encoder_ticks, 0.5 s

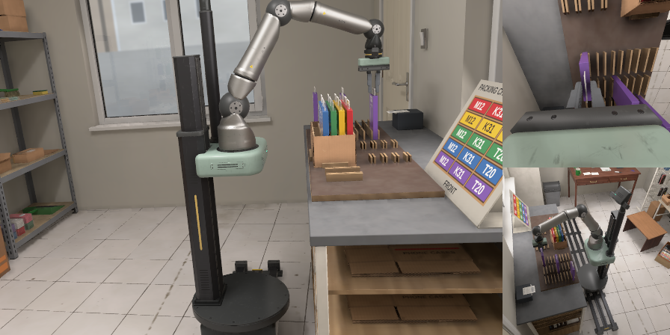R joints -16 25 -5 85 2 71 99, 573 112 1068, 0 0 -100, -100 -1 0, 16. Torso joints 497. Base. Camera 317 -1680 1251, -13 96 -25, 99 12 -7
1871,2331,1989,3014,2074,2851,3178,16,497,0,0,2048

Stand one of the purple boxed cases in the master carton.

1871,2331,1989,3017,2074,2846,3178,0,497,0,0,2048
